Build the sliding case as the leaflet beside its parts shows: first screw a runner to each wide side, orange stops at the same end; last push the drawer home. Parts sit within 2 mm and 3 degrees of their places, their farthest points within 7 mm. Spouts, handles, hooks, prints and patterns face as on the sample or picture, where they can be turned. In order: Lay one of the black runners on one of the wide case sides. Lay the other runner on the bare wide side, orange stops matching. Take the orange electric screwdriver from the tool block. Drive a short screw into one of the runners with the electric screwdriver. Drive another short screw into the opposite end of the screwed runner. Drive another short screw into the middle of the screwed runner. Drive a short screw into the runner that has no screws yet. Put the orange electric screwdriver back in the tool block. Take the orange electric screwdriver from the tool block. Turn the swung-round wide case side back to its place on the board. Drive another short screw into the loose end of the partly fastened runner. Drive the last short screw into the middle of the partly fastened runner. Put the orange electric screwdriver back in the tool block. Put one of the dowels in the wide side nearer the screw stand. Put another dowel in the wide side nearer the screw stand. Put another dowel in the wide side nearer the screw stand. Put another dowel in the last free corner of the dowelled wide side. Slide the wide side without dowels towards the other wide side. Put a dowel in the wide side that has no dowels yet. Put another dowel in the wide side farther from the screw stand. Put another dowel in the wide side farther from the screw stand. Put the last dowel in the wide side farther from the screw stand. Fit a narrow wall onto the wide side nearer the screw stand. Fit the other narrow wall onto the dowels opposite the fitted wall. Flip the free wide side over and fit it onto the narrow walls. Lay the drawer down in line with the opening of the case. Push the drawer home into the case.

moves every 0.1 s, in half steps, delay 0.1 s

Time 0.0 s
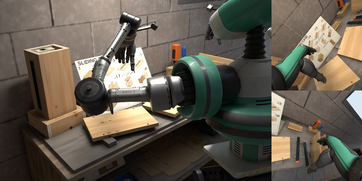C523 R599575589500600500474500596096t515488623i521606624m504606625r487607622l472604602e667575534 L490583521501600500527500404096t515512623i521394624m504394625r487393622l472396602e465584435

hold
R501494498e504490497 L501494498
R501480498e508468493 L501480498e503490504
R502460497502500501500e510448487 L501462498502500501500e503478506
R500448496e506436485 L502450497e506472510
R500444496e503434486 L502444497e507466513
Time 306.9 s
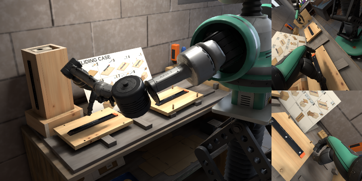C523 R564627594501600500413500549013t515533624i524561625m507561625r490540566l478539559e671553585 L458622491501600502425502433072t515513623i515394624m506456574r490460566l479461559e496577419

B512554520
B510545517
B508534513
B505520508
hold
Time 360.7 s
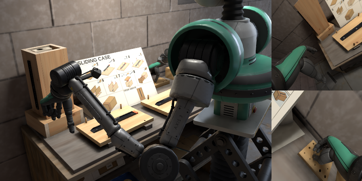C523 R525647639500600501416500554011t515534624i524559625m506560625r490540566l479539560e607566580 L439606434501600501564500423096t515512623i524395624m507394626r490460566l479461559e512607382

Rt500504500i500494500m500495500
Rm500495500
Rt500499500i499498500m500499500
Rt500502499i499498499m500499499r500500499l500500499
Rr500500498l500500498
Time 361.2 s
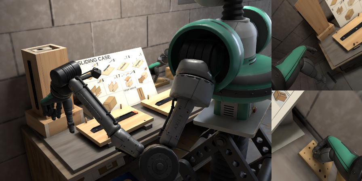C523 R524647639500600501416500554000t515538625i524552626m506553626r490540566l479539560e607566580 L439606434501600501564500423096t515512623i524395624m507394626r490460566l479461559e512607382

Rt500504499i499497499m500498499r500500497
Rl500501498
hold
Rr500501499
R500496500t501504499m500498499
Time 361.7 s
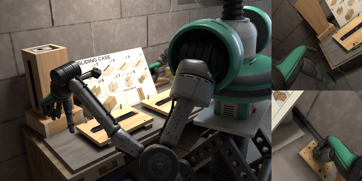C523 R525647639500600501416500554000t515538624i524551626m506553625r490540563l478540557e607566580 L439606434501600501564500423096t515512623i524395624m507394626r490460566l479461559e512607382

R500480500t501505499r500501499l501500499
R500458500r500500498e512476504
R502432497l500500499
R503416487l500500499
R516430454
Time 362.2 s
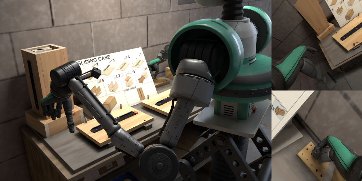C523 R524639639500600501416499554000t515539624i524551626m506553625r490541561l479540556e610562580 L439606434501600501564500423096t515512623i524395624m507394626r490460566l479461559e512607382

R527456420498498499500
R537482397
R539494391498498499500
R536502389498498499500
R529502388498498499500
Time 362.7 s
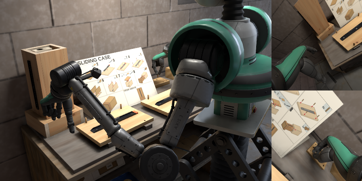C523 R530628622500600501416500554000t515539624i524551626m506553625r490541561l479540555e628555578 L439606434501600501564500423096t515512623i524395624m507394626r490460566l479461559e512607382

R516502385498496499500
R500502386
R483502388497496498500
R470502388497496498500
R465500389498496499500e461506515
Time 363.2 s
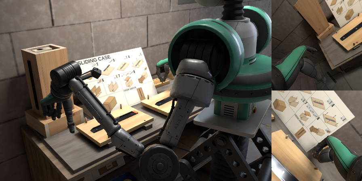C523 R533629590501600501414500552000t515539624i524551626m506553625r490541561l479540555e635555575 L439606434501600501564500423096t515512623i524395624m507394626r490460566l479461559e512607382

R465500389500496497500
R466498390500494497500
R466502390
R465500392498496499500
R465500392498496499500e413520511
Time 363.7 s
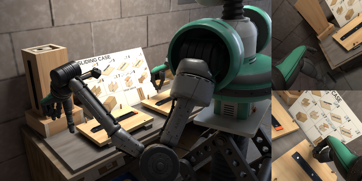C523 R524629561502600501412501548000t515539624i524551626m506553625r490541561l479540555e622558579 L439606434501600501564500423096t515512623i524395624m507394626r490460566l479461559e512606382

R465500392498496499500
R466500390500496500500
R466500390498496499500
R465498392498496499500e391526481
R467500396500496497500e391524471
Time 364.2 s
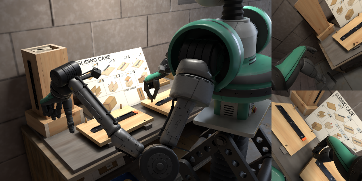C523 R515629533503600500411502545000t515539624i524551626m506553625r490541561l479540555e598565579 L439606434501600501564500423096t515512623i524395624m507394626r490460566l479461559e512607382

R470502401500496500500e401524464
R474512419500496500500
R482526438
R490534467
R499534489
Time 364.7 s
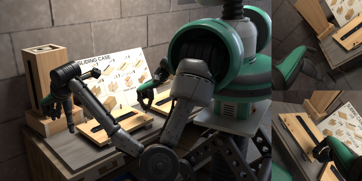C523 R507631510504600500410503543000t515539624i524551626m506553625r490541561l479540555e575572571 L439606434501600501564500423096t515512623i524395624m507394626r490460566l479461559e512606382

R500522500
R502510501
hold
hold
R496502505496500499500
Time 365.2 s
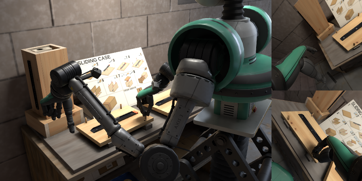C523 R507636508504600500410503543000t515539624i524551626m506553625r490541561l479540555e574575569 L439606434501600501564500423096t515512623i524395624m507394626r490460566l479461559e512607382

R491506508491500498500
R494508508
R499508502
R500508500
R500506500
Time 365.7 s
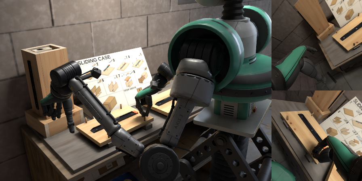C523 R506638509505600496410506542000t515539624i524551626m506553625r490541561l479540555e575575570 L439606434501600501564500423096t515512623i524395624m507394626r490460566l479461559e512607382

R500506500
R501506498
R501504498
R500502500
R500502500
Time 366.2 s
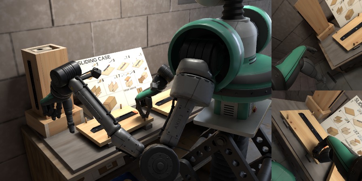C523 R506639509504600496410506542000t515539624i524551626m506553625r490541561l479540555e576576570 L439606434501600501564500423096t515512623i524395624m507394626r490460566l479461559e512607382

Ri499497499m500497499
Rt500505498r500501499
Rl500500499
hold
Rm500498499
R500500500t500499500i500503500m500503500r500500501l501500501
R500498500t500489500i501513501m500514500r500500502l501499503
Rt500482500i501521500m500517500r499501504l500499504
R499496502t500483500i500520499m500518500l500499504
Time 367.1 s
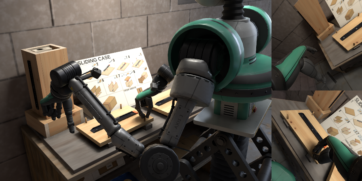C523 R506640509505600496410506542011t515533624i524558626m506561625r490542562l479539556e576576570 L439606434501600501564500423096t515512623i524395624m507394626r490460566l479461559e512607382

R500490500r500500502l500500502e495490504
R500482500m500505500l500500501
R500478500i500502500r500499501
R499472502r500499501
R502466504500504500500
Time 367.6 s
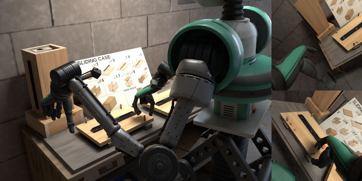C523 R506636509504600496410506542040t515519624i524574625m506574625r490542565l478539559e575574571 L439606434501600501564500423096t515512623i524395624m507394626r490460566l479461559e512607382

R505460509500508500500r500499501
R510456520502518501500
R514456531504526501500
R516456538504532501500
R518456539502534501500e508480509
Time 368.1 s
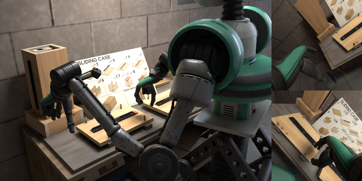C523 R508626513503600497415504553040t515519624i524574625m506574625r490540566l478539559e576571572 L439606434501600501564500423096t515512623i524395624m507394626r490460566l479461559e512607382

R517458541502536501500
R517456541504536501500
R517458541504534501500
R518458539503534500500
R516460535503532500500e502472507
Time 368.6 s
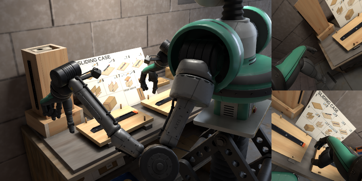C523 R513614525500600499438501579040t515519624i524574625m506574625r490540566l478539559e579567574 L439606434501600501564500423096t515512623i524395624m507394626r490460566l479461559e512607382

R514464531503528500500e499460507
R512470527503524500500e499456507
R510476523503520500500e501462508
R505484514e501476506
R502494504500504500500e498492499
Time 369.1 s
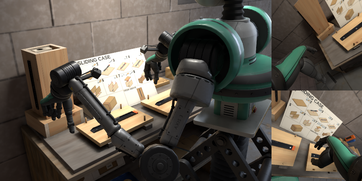C523 R516606532500600500458499591040t515519624i524574625m506574625r490540566l478539559e579558576 L439606434501600501564500423096t515512623i524395624m507394626r490460566l479461559e512607382

hold
hold
hold
hold
B499498498
B496491492
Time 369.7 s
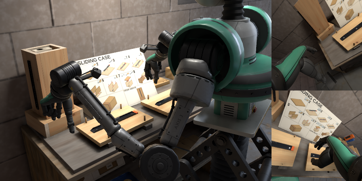C523 R516605532500600500458500591040t515519624i524574625m506574625r490540566l478539559e579557576 L439606434501600501564500423096t515512623i524395624m507394626r490460566l479461559e512607382

B491480484
L506496505499500502500 B486470477
B483463471
L511492505 B481459468
B480459467
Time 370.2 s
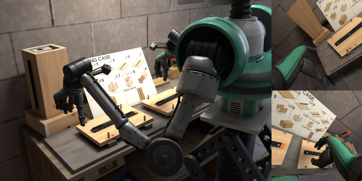C523 R531605542500600500464500593040t515519624i524574625m506574625r490540566l478539559e597557582 L448606449501600501559500419096t515512623i524395624m507394626r490460566l479461559e518607392

B481462469
B484467473
B488474479
B493484487
hold
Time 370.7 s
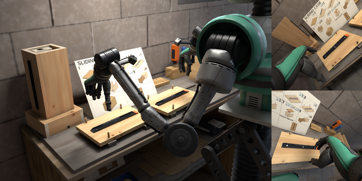C523 R557605556500600500473500596040t515519624i524574625m506574625r490540566l478539559e628557589 L466605471501600501551500414096t515512623i524395624m507394626r490460566l479461559e529607409

hold
hold
hold
hold
hold
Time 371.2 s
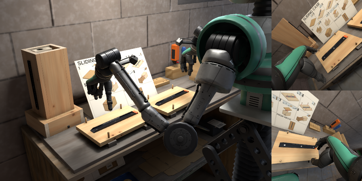C523 R560606557500600500474500597040t515519624i524574625m506574625r490540566l478539559e630557589 L467606473501600501550500413096t515512623i524395624m507394626r490460566l479461559e530607410

hold
hold
hold
R498500499
R502500501t500501500m500499500
